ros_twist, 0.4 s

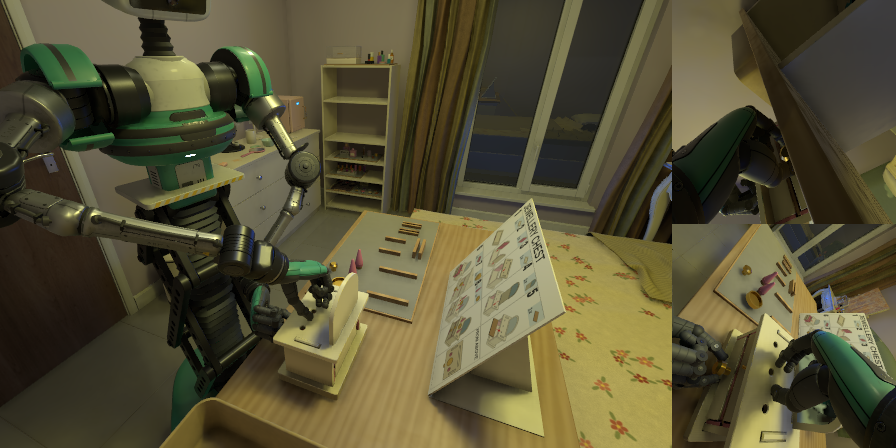R 495 -45 126, 33 9 -94, -5 100 8, 24, tips 15 27 124, 24 66 125, 6 67 125, -10 40 66, -21 39 60. L 436 -53 35, 96 27 -4, -27 96 0, 11, tips 15 -29 124, 15 -65 125, 6 -44 69, -10 -42 62, -21 -40 56. Base. Camera 840 -406 575, -55 69 -46, 78 62 -1

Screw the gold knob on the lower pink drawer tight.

right_twist: {linear: {x: 0.000, y: 0.000, z: 0.000}, angular: {x: 0.00, y: 0.00, z: 0.00}}
right_gripper: {position: 0.027}
right_thumb: {thumb_x: 0.000, thumb_y: 0.000, thumb_z: 0.000}
right_index: {index_x: 0.000, index_y: 0.000, index_z: 0.000}
right_middle: {middle_x: 0.000, middle_y: 0.000, middle_z: 0.000}
right_ring: {ring_x: 0.000, ring_y: 0.000, ring_z: 0.000}
right_little: {little_x: 0.000, little_y: 0.000, little_z: 0.000}
left_twist: {linear: {x: 0.000, y: 0.000, z: 0.000}, angular: {x: 0.00, y: 0.00, z: 0.00}}
left_gripper: {position: 0.000}
left_thumb: {thumb_x: -0.008, thumb_y: -0.008, thumb_z: -0.002}
left_index: {index_x: 0.008, index_y: 0.008, index_z: -0.003}
left_middle: {middle_x: 0.000, middle_y: 0.000, middle_z: 0.000}
left_ring: {ring_x: 0.000, ring_y: 0.000, ring_z: 0.000}
left_little: {little_x: 0.000, little_y: 0.000, little_z: 0.000}
cmd_vel: {linear: {x: 0.000, y: 0.000}, angular: {z: 0.000}}
